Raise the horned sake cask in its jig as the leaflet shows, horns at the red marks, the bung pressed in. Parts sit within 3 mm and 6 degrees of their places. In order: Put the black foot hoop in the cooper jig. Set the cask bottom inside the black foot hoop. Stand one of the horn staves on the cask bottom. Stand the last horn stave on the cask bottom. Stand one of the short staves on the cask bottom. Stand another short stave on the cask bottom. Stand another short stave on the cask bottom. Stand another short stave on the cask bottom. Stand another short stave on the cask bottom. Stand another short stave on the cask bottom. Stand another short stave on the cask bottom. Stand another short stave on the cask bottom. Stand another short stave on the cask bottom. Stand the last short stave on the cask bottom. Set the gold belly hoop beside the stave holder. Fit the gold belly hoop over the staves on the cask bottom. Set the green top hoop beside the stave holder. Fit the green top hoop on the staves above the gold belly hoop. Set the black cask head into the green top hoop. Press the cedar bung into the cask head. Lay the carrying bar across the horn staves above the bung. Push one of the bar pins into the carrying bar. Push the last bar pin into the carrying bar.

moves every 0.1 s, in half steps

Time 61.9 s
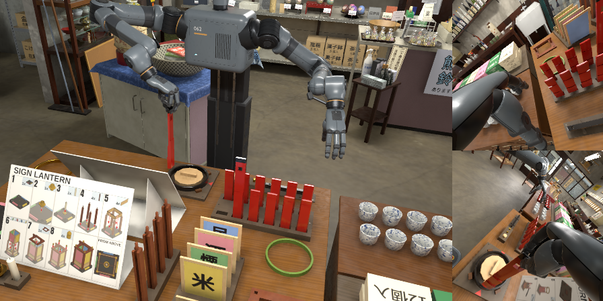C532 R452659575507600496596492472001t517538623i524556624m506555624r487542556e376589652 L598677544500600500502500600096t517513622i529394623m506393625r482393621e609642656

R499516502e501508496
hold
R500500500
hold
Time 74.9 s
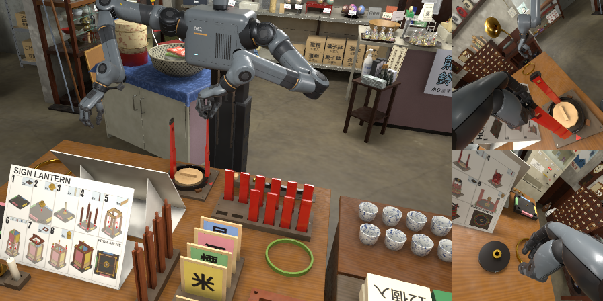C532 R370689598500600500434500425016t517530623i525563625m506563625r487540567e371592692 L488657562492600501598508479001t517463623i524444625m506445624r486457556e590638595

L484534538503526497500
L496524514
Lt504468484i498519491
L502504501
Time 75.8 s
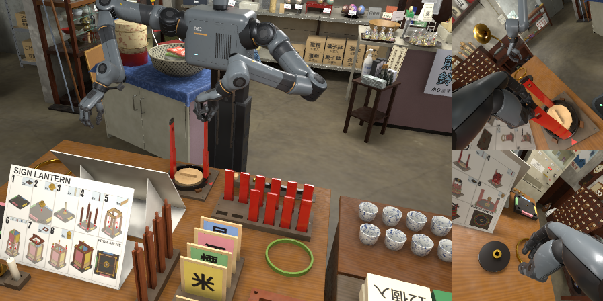C532 R370689598500600500434500425016t517530623i525563625m506563625r487540567e371592692 L486662565493600502596507472001t517463623i524444624m506445624r486457556e588640594

hold
L498504501500502500500
L494506502502506499500
L492506502502506501500
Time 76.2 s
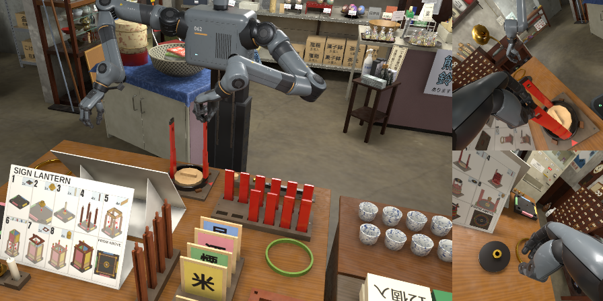C532 R370689598500600500434500425016t517530623i525563625m506563625r487540567e371592692 L486662566493600503595508470001t517463623i524444624m506445624r486457556e587640594

L494508502501506502500
L496508501500506500500
L497508503500504500500
L499508502
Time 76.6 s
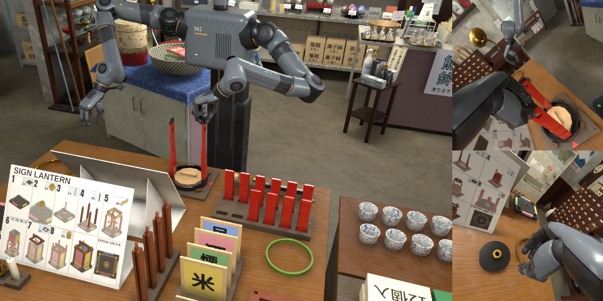C532 R370689598500600500434500425016t517530623i525563625m506563625r487540567e371592692 L485664566493600504594508467001t517463623i524444624m506445624r486457556e586641593

L500510500
L500510500
L500512500
L500512500
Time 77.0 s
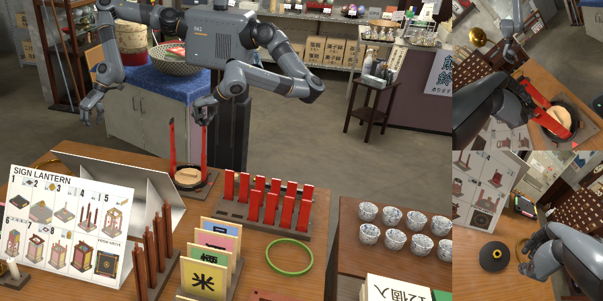C532 R370689598500600500434500425016t517530623i525563625m506563625r487540567e371592692 L485667566493600504594508467001t517463623i524444624m506445624r486457556e586642594

L500510500
L500510500
L500510500
L501510502
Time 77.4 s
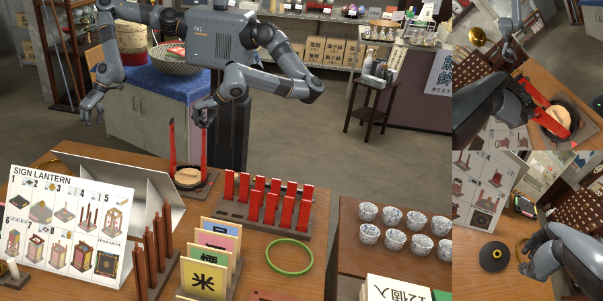C532 R370689598500600500434500425016t517530623i525563625m506563625r487540567e371592692 L484669566493600504594508467001t517463623i524444624m506445624r486457556e586643595

L501510502
L500510500
L502510499
L502508499
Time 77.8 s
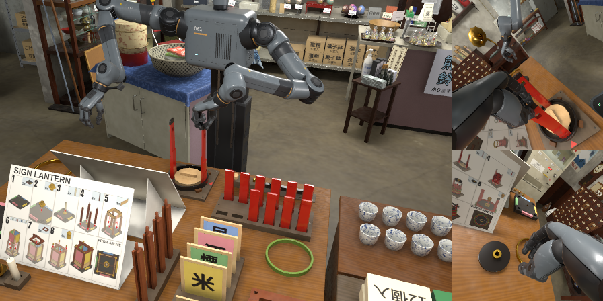C532 R370689598500600500434500425016t517530623i525563625m506563625r487540567e371592692 L485671566492600504594508467001t517463623i524444624m506445624r486457556e586643595

L500500500
hold
hold
hold
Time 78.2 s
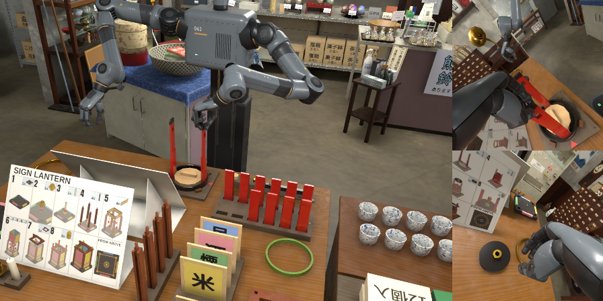C532 R370689598500600500434500425016t517530623i525563625m506563625r487540567e371592692 L484671566492600504594508467001t517463623i524444624m506445624r486457556e586643595

hold
hold
Lt504477490i499514494m500511494
L502500499t501493498i500504499m500504499
Lt500501500i500499500m500499500
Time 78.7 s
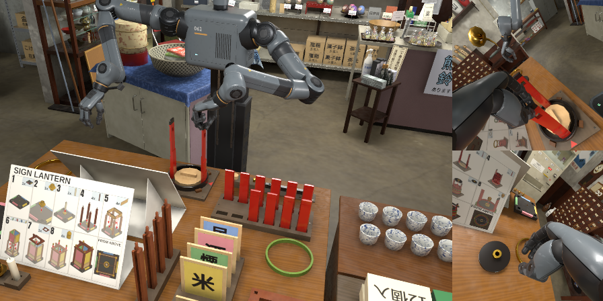C532 R370689598500600500434500425016t517530623i525563625m506563625r487540567e371592692 L485671566493600504594508467002t517463623i524444625m506445624r486457556e586643595

Lt500501500i500499500m500499500
Lt500501500i500498500m500498500
Lt500502500i500498500m500498500
Lt500505500i501494500m500494500r500501502
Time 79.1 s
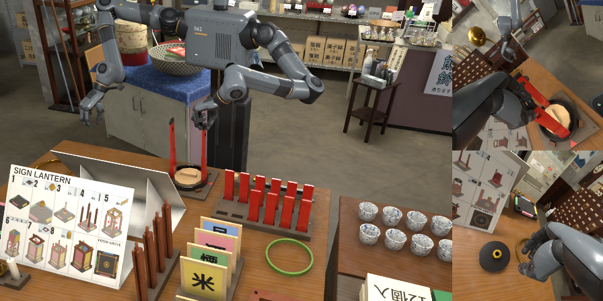C532 R370689598500600500434500425016t517530623i525563625m506563625r487540567e371592692 L485671566493600504594508467008t517466623i525441625m506442625r486457556e586643595

Lt500505500m500494500r500502506
Lt500503500i500496500r500503506
Li500499500r500502507
Lr500501505
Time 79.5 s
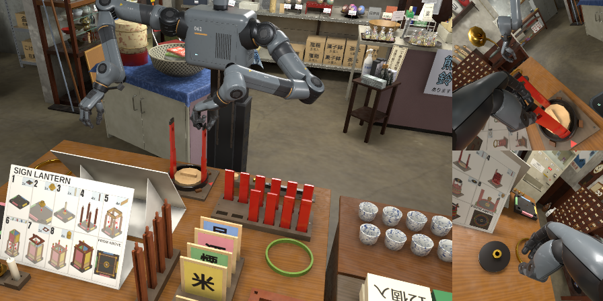C532 R370689598500600500434500425016t517530623i525563625m506563625r487540567e371592692 L485671566493600504594508467017t517470623i525437625m506437625r487460564e586643595

hold
hold
Lr500500501
hold
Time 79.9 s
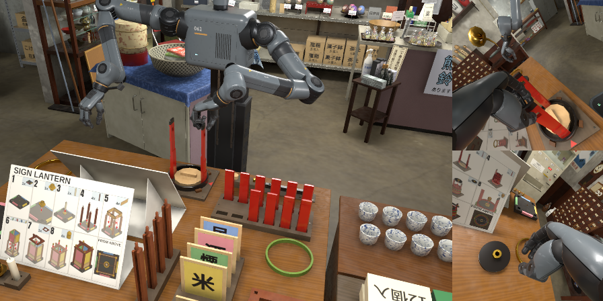C532 R370689598500600500434500425016t517530623i525563625m506563625r487540567e371592692 L485671566493600504594508467017t517470623i525437625m506437625r487460566e586643595

hold
R516500491t499497500i500503500m500503500 L500490500
R537500477 L502476499
R567498458 L507458496
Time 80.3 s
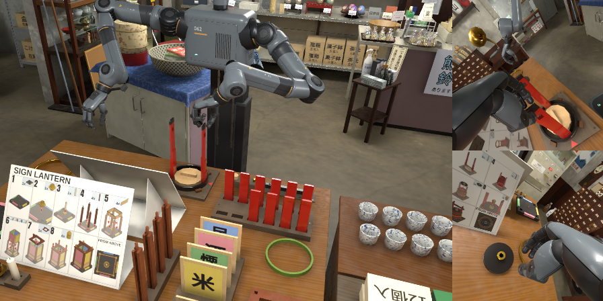C532 R375689595500600500434500425021t517528623i525566625m506565625r487540567e371593690 L485667566493600504594508467017t517470623i525437625m506437625r487460567e586642595

R592498443t500499500 L517444493502498501500
R608498434 L547450491509488502500
R616498430500498500500e500544402 L580464488516474504500
R618498432e511538397 L606486487522460504500
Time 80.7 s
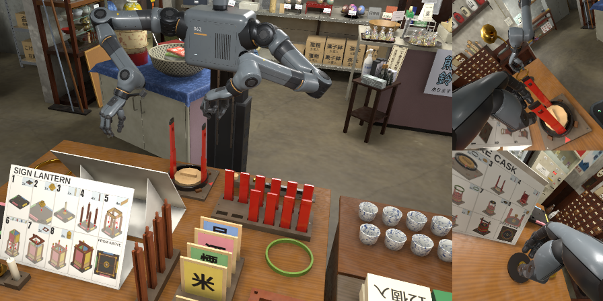C532 R398689580500600500435500424022t517527623i525566625m506566625r487540567e370602673 L497658564489599510597513481017t517470623i525437625m506437625r487460567e593638598

R618496432499498498500e521542397 L623506488525454501500
R616496432499498498500e531542396 L630520489524452497500e567486600
R614496433499496498500e541534395 L628526491523452494500
R614496433499496498500e551532399 L626528492522450490500
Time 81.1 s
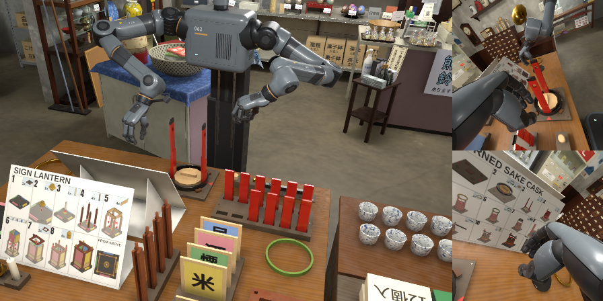C532 R424688566502600501437501423022t517527623i525566625m506566625r487540567e377611650 L525662562485596522598511519017t517470623i525437625m506437625r487460567e609635619

R615496435498494499500e561530404 L626530492517450487500
R615496437497492497500e565526413 L627534494512448484500
R617494436496490495500e568520423 L628536496510446483500
R618494438496486493500e570520433 L626536498507444481500
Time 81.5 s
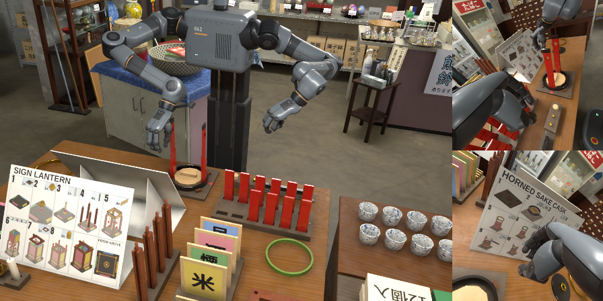C532 R449687551504600499442502419022t517527623i525566625m506566625r487540567e391616630 L552668561485596525583499556017t517470623i525437625m506437625r487460567e615633639

R616492441493482491500e573516440 L626536498502444479500
R617492444491480490500e571514449 L626538498498442478500
R619490450489476489500e567512458 L624536499494438477500
R621492466486470485500e556514470 L625536501492436477500e484508577
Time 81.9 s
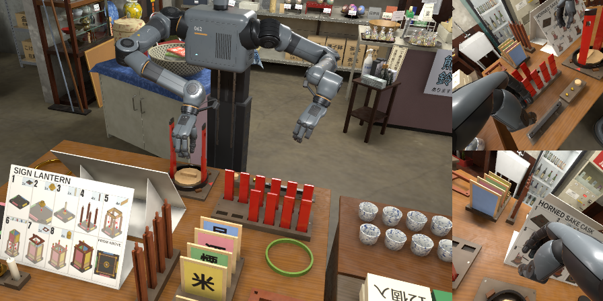C532 R476686540512599495456501410022t517527623i525566625m506566625r487540567e407619619 L579676560490598517550490586017t517470623i525437625m506437625r487460567e615631657

R624496482483468484500e548518480 L623538503490436480500
R624508497484474488500e557528482 L622538505486436481500
R621522502487482489500e568532483 L622538505484436481500
R601534499492488492500e569532487 L620538506487438485500
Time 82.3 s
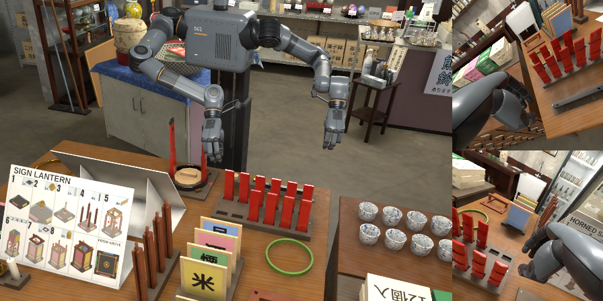C532 R503688538522597488471495404022t517527623i525566625m506566625r487540567e420624614 L605684560497600505504495600017t517470623i525437625m506437625r487460567e610635671

R573540492495494495500e562528493 L612536506489444489500
R538538494 L583528506492458494500
R510530497 L549518505497474497500
R496516501 L521508502499488496500
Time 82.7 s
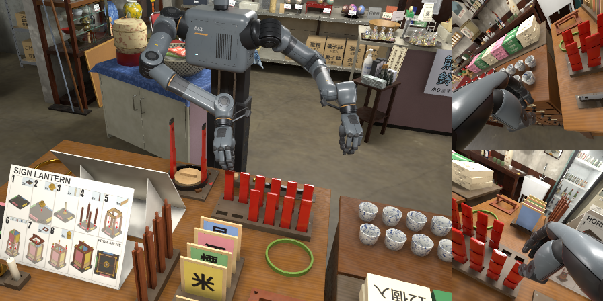C532 R510695537523597487473494404022t517527623i525566625m506566625r487540567e430629613 L621689561499600500477500597017t517470623i525437625m506437625r487460567e605640674

hold
R498500501 L501502502
hold
hold
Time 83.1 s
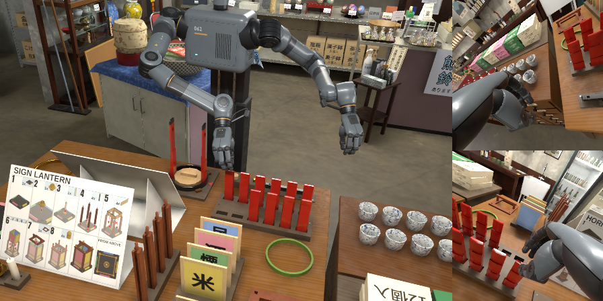C532 R510695537523596487473493404022t517527623i525566625m506566625r487540567e429630614 L621689561500600500476500597017t517470623i525437625m506437625r487460567e604641674

hold
R498506501500498500500
R498512501
R499522502
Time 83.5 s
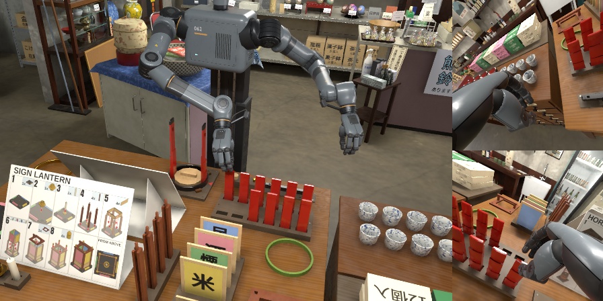C532 R510697537523596487474493404022t517527623i525566625m506566625r487540567e430630614 L621689561500600500476500597017t517470623i525437625m506437625r487460567e604641674

R501528502
R501524502
R500516500
hold
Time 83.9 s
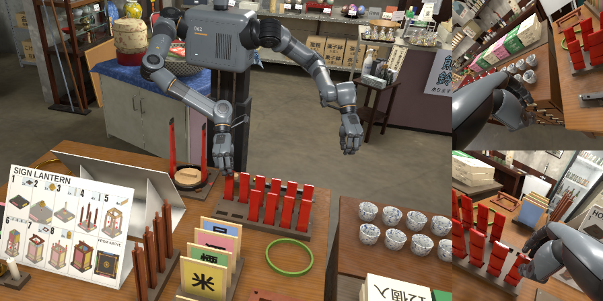C532 R510702537523596487474493404022t517527623i525566625m506566625r487540567e431633615 L621689561500600500476500597017t517470623i525437625m506437625r487460567e604641674

R498502501500498500500
hold
R500500500t500504500i499494500m500495500
hold
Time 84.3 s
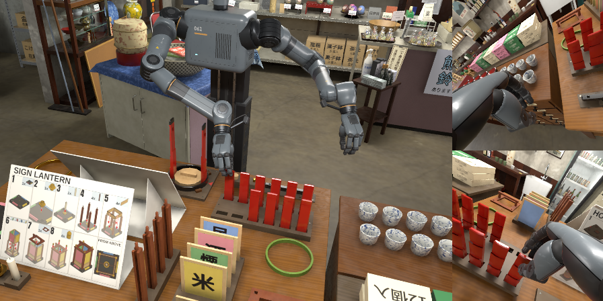C532 R510702537523596487475493404018t517529623i525564625m506564625r487540567e431633615 L621689561500600500476500597017t517470623i525437625m506437625r487460567e604641674

Ri499494500m500495500
Rt500504501i499494500m500494500
Ri499494500m500495500
Rt500504500i499494500m500494500
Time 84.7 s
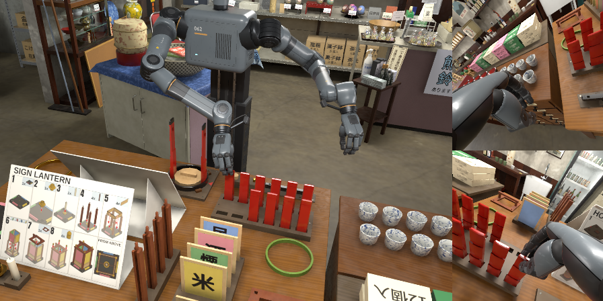C532 R510702537523596487475493403007t517533624i524557625m506557625r487540567e431633615 L621689561500600500476500597017t517470623i525437625m506437625r487460567e604641674

Rt500506500i499494500m500494500
Rt500503499i500498499m500499499
Rt501514496i499493497m500495497r500500499
Rt503525490i499488494m500491494r500500497
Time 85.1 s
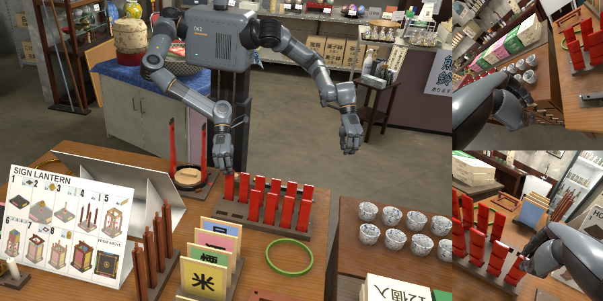C532 R510702537523596487475493404003t516535624i524555625m506555625r487540566e431633615 L621689561500600500476500597017t517470623i525437625m506437625r487460567e604641674

Rt504532485i499484492m500486492
Rr500500497
Ri499483492m500485492r500500497
Rt505530486r500500497
Rr500500497
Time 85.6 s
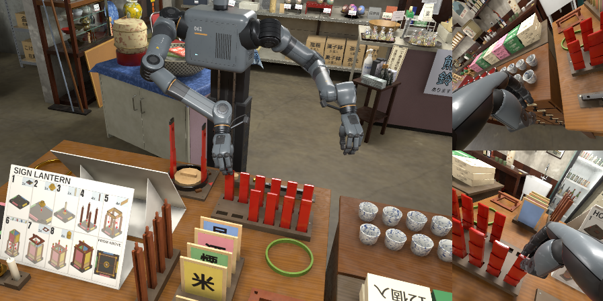C532 R510702537523596487475493404002t516537623i524554625m506555624r487540562e431633615 L621689561500600500476500597017t517470623i525437625m506437625r487460567e604641674

hold
Rr500501497
hold
hold
R501494502r500501498
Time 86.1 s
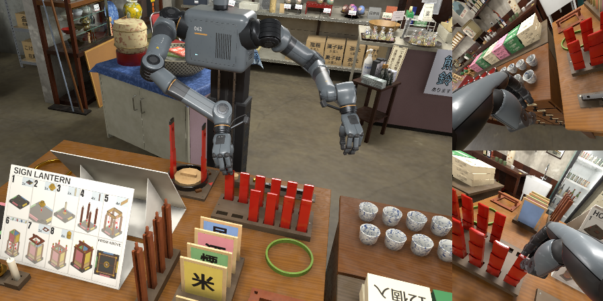C532 R510702537523596487475493404002t516536623i524554625m506555624r487541558e431633615 L621689561500600500476500597017t517470623i525437625m506437625r487460567e604641674

R501484502
R498470501e490480493
R494460502500498500500
R485450504502484501500
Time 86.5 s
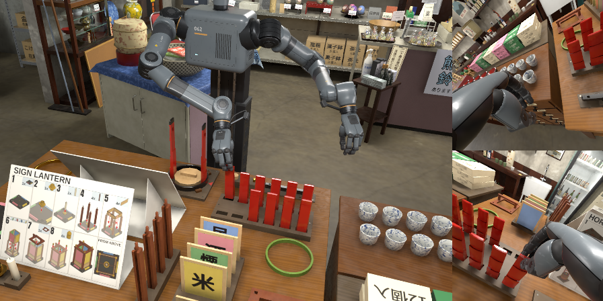C532 R510696538523596487475493403001t516537623i524555625m506555624r487542556e429630614 L621689561500600500476500597017t517470623i525437625m506437625r487460567e604641674

R471446506505466503500
R453446509508448506500e427430500 L498498501
R440452515513438509500
R432462517517434508500
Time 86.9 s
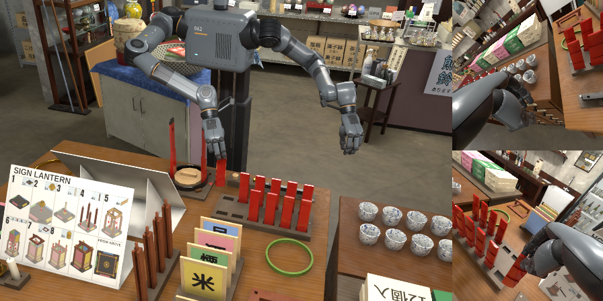C532 R501685540521598500510498400001t516537623i524555625m506555624r487542556e414616614 L621689561500600500476500597017t517470623i525437625m506437625r487460567e604641674

R430470517517434508500
R434476516516436504500
R438482517513440501500
R440488517510444497500
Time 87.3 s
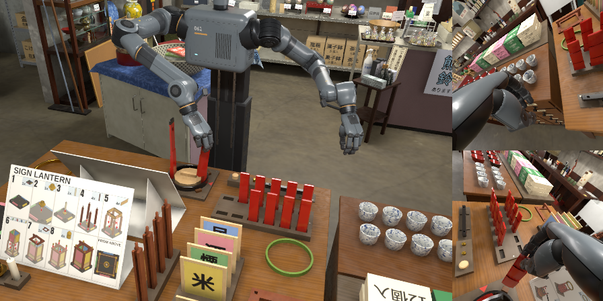C532 R486680545513597518553508416001t516537623i524555625m506555624r487542556e406600616 L621689561500600500476500597017t517470623i525437625m506437625r487460567e604641674

R440490517509442493500e470540521
R437494520508438492500e476562519
R432500523506436490500
R435504526503432487500
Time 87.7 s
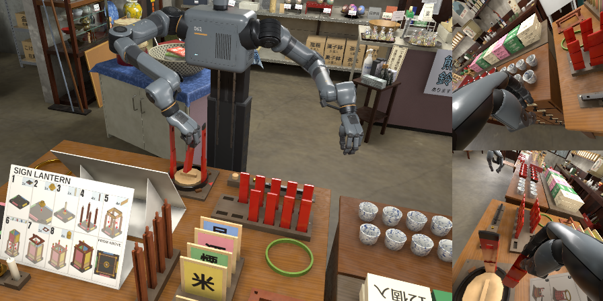C532 R473679549508596526585507447001t516537623i524555625m506555624r487542556e401609620 L621689561500600500476500597017t517470623i525437625m506437625r487460567e604641674

R435508528502430485500
R438514530500432485500
R439522534496432487500
R442530537497436488500e517522495
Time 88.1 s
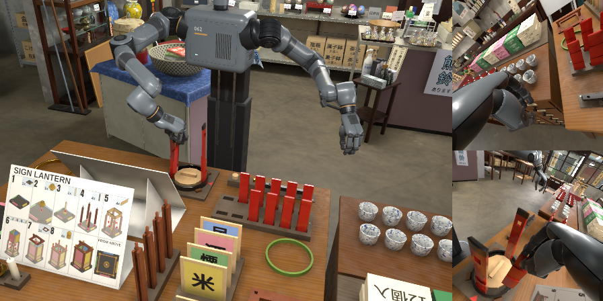C532 R459682556504596527600497495001t516537623i524555625m506555624r487542556e402617621 L621689561500600500476500597017t517470623i525437625m506437625r487460567e604641674

R449538535498446492500e518514491
R466540528499460496500
R484534517500478500500
R495522505
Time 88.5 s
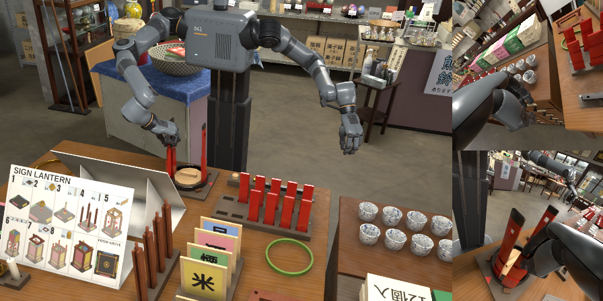C532 R451689561500596526597493525001t516537623i524555625m506555624r487542556e405620620 L621689561500600500476500597017t517470623i525437625m506437625r487460567e604641674

hold
hold
hold
R501500502
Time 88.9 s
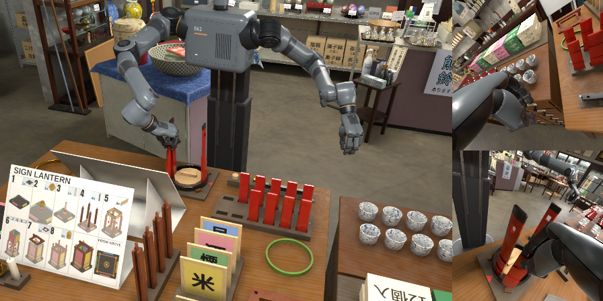C532 R451691561500596527597493525001t516537623i524555625m506555624r487542556e406621620 L621689561500600500476500597017t517470623i525437625m506437625r487460567e604641674

R501502502t506530486i499482492r500501500
R501502504499500498500
R504504505499502498500
R504504507498502499500
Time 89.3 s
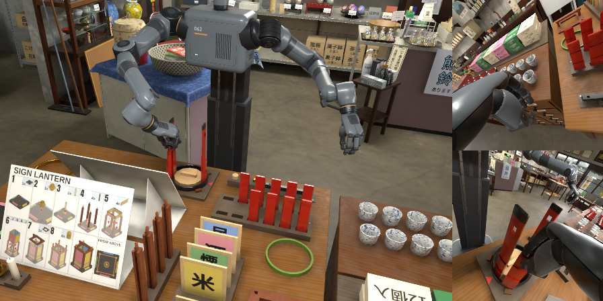C532 R452691562501597526597493524001t517537623i524555625m506555624r486543556e405622620 L621689561500600500476500597017t517470623i525437625m506437625r487460567e604641674

R505504509498502499500
R505506509499502496500
R505506509
R505506509498500499500
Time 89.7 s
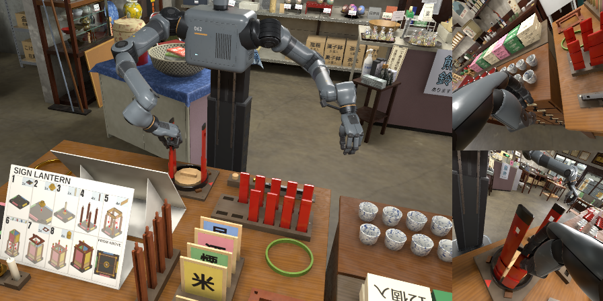C532 R453693564503597525597491524001t517537623i524555625m506555624r486543556e403623622 L621689561500600500476500597017t517470623i525437625m506437625r487460567e604641674

R505504509498502499500
R503504510
R500504508499500498500
R500506508
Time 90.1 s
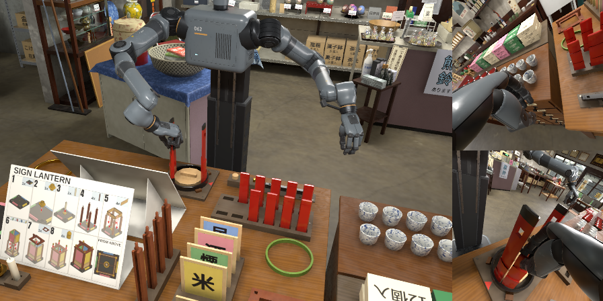C532 R454694566504597524597491523001t517537623i524555625m506555624r486543556e401623624 L621689561500600500476500597017t517470623i525437625m506437625r487460567e604641674

R500508506
R499510504
R500510500
R502510499
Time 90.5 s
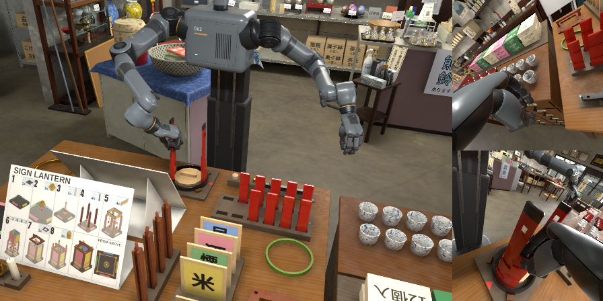C532 R454696566504597524597490523001t517537623i524555625m506555624r486543556e401624624 L621689561500600500476500597017t517470623i525437625m506437625r487460567e604641674

R500510500
R500512500
R500512500
R500510500
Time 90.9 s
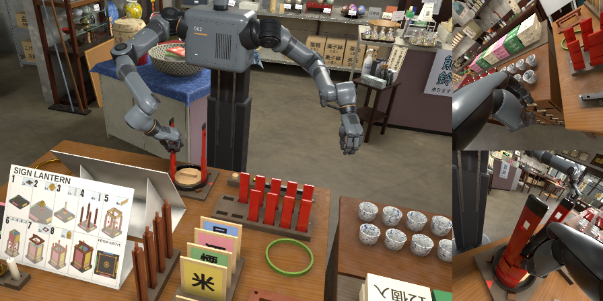C532 R454698566504597524597490523001t517537623i524555625m506555624r486543556e402626624 L621689561500600500476500597017t517470623i525437625m506437625r487460567e604641674

R501510502
R501512502
R500512500
R500508500
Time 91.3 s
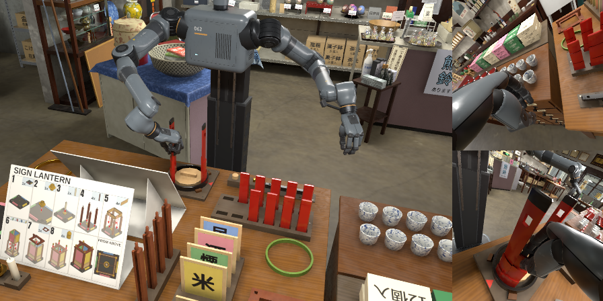C532 R454701566504597524597490523001t517537623i524555625m506555624r486543556e403627624 L621689561500600500476500597017t517470623i525437625m506437625r487460567e604641674

R498506501
R498500501
hold
hold
hold
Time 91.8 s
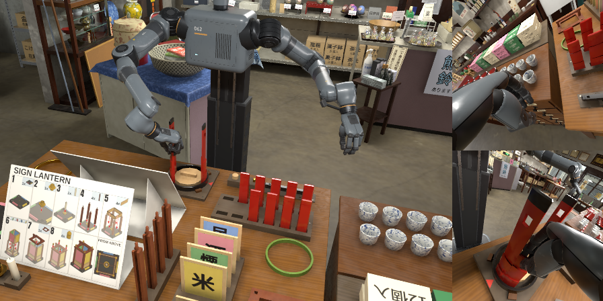C532 R454701566504597524597490523001t517537623i524555625m506555624r486543556e403627624 L621689561500600500476500597017t517470623i525437625m506437625r487460567e604641674

hold
hold
Rt503515495i499490497m500492497
Rt500501500i500499500m500499500
Rt500499500i500501500m500501500
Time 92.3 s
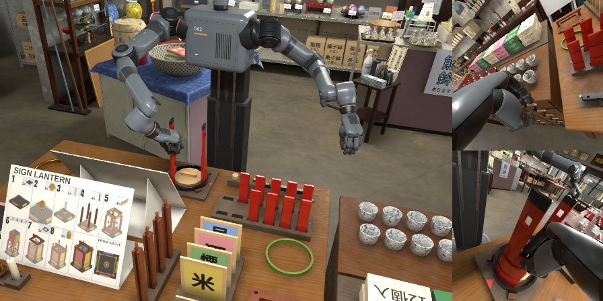C532 R454700566504597524597490523004t517535624i524556625m506555625r486543556e403627624 L621689561500600500476500597017t517470623i525437625m506437625r487460567e604641674

Rt500499500i500502500m500502500
Rt500499499i500502499m500502499
Rt500498499i500503499m500503499
Rt500494500i501507500m500506500r500499504
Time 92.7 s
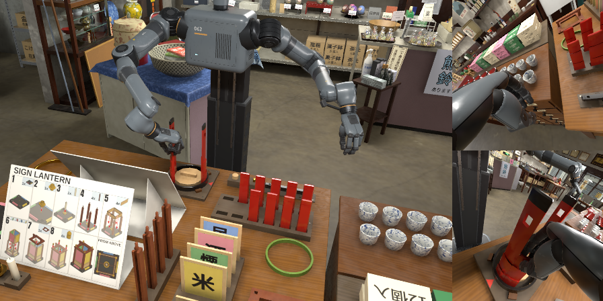C532 R454701566504597524597491523008t517533623i525558624m506558624r486543557e403627624 L621689561500600500476500597017t517470623i525437625m506437625r487460567e604641674

Rt500495500i501506500r500498506
Rt500498500r500497507
Ri500501500r500498506
Rt500501500
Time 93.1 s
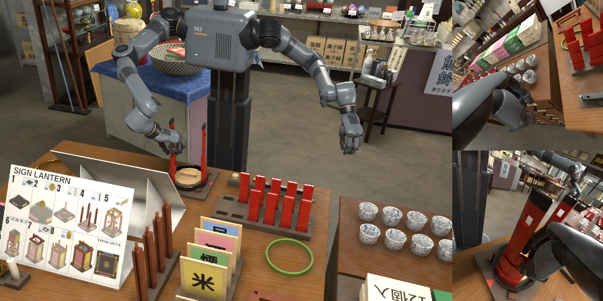C532 R454701567504597524597491523017t517530623i525564625m506563625r487540565e403627624 L621689561500600500476500597017t517470623i525437625m506437625r487460567e604641674

Rr500500503
hold
hold
R499490498 L484500494t500503501i500497500m500497500
R498478494 L465500487
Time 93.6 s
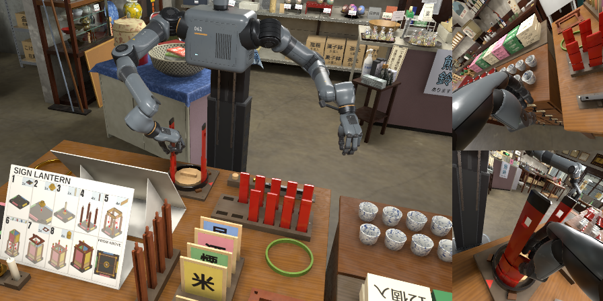C532 R454699566504597524597491523016t517530623i525564625m506563625r487540567e403627624 L619689560500600500477500597019t517471624i525436625m506435625r487460567e604641674

R497460488 L437500476499502498500
R495444483500504500500 L410500467501504498500
R485436475499520502500 L391498460501508496500
R474438474499540502500e455464523 L384498457501510496500
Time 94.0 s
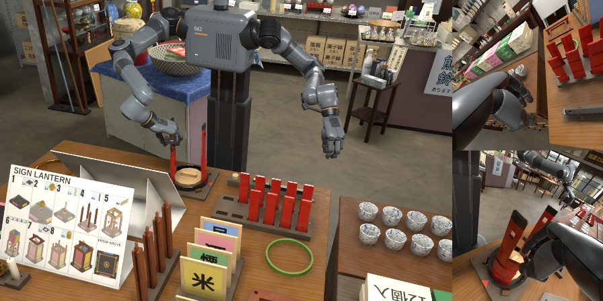C532 R452687562505597523599492513016t517530623i525564625m506563625r487540567e400622624 L599689553503600500480500598022t517473624i525434625m506434625r487460567e603646668

R456450483499556504500 L381496460502512493500
R443462495500564506500 L382494462502514491500
R432476511498566509500 L380494465502514493500
R427486520499568511500e430458584 L381494467501512496500
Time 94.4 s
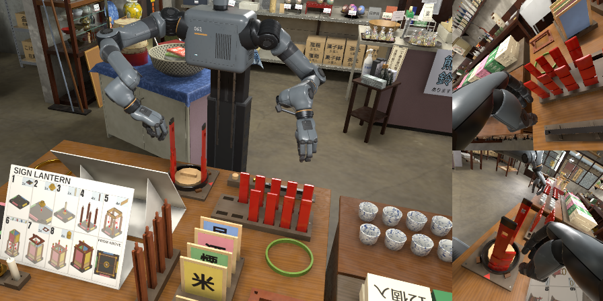C532 R439680561509598518594498466016t517530623i525564625m506563625r487540567e385615637 L573688544509600501490500599022t517473624i525434625m506434625r487460567e603652653

R425494527499568513500 L381494467500510494500
R424498532497566513500 L381496469500510494500
R423504538497566511500 L382498471499516490500
R420506541495566512500 L378500474498524484500
